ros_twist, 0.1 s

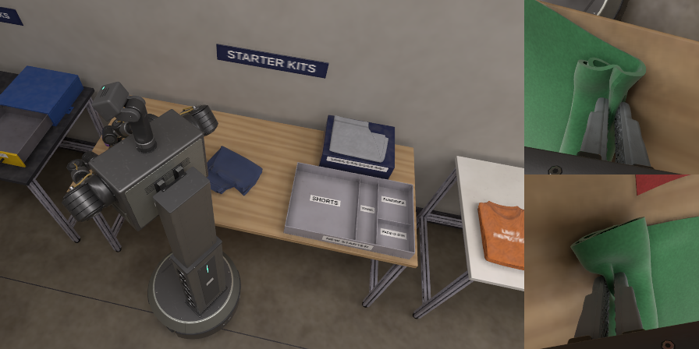R 561 -113 26, -20 -13 -97, -83 -50 24, 8. L 485 36 26, -21 -13 -97, 83 50 -24, 9. Base. Camera -761 376 1681, 36 -46 -81, -74 -67 5

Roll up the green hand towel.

right_twist: {linear: {x: -0.009, y: -0.009, z: 0.010}, angular: {x: 0.37, y: -0.59, z: 0.01}}
right_gripper: {position: 0.005}
left_twist: {linear: {x: -0.014, y: -0.005, z: 0.010}, angular: {x: 0.39, y: -0.57, z: -0.01}}
left_gripper: {position: 0.004}
cmd_vel: {linear: {x: 0.000, y: 0.000}, angular: {z: 0.00}}
